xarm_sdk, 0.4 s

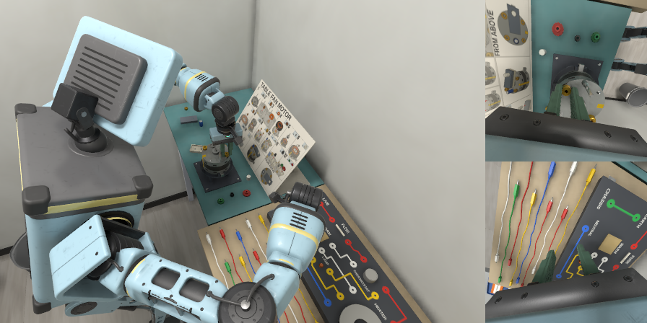R 496 -355 1013, -1 -1 -100, 86 52 -1, 42. L 498 66 995, 0 -1 -100, -98 20 0, 17. Base. Camera 158 -608 1794, 35 56 -75, 87 -50 3
right.set_servo_cartesian([496.4, -355.5, 1012.8, -179.3, 0.1, 121.0])
right.set_gripper_position(322)
left.set_servo_cartesian([498.4, 66.2, 994.7, 179.9, -0.4, -101.6])
left.set_gripper_position(132)
base.move(0.0, 0.0, 0.0)

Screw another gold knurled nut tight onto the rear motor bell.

right.set_servo_cartesian([496.5, -355.3, 1012.6, -179.3, 0.1, 121.1])
left.set_servo_cartesian([498.3, 66.2, 994.5, 180.6, -0.2, -154.1])
left.set_gripper_position(0)
